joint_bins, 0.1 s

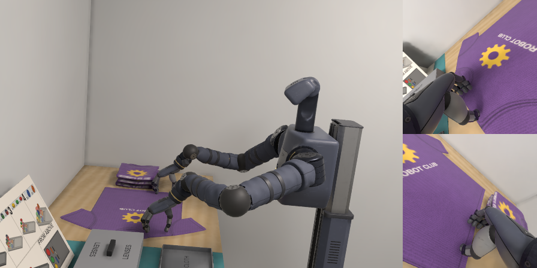R joints 34 47 -34 103 38 -74 33, 580 -287 816, 0 0 -100, 100 2 0, 52, tips 15 13 124, 21 80 126, 4 80 125, -12 81 122, -27 83 109. L joints 76 41 -92 106 41 -71 76, 570 137 824, 0 0 -100, -100 -2 0, 51, tips 15 -14 124, 21 -81 126, 4 -80 125, -12 -81 122, -27 -83 109. Torso joints 625. Base. Camera 464 1725 1536, -1 -98 -21, -100 -1 9

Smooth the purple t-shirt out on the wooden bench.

128 128 128 127 128 129 128 139 128 128 128 128 128 128 128 128 128 128 128 128 128 128 128 128 128 128 128 128 128 128 137 128 128 128 128 128 128 128 128 128 128 128 128 128 128 128 128 128 128 128
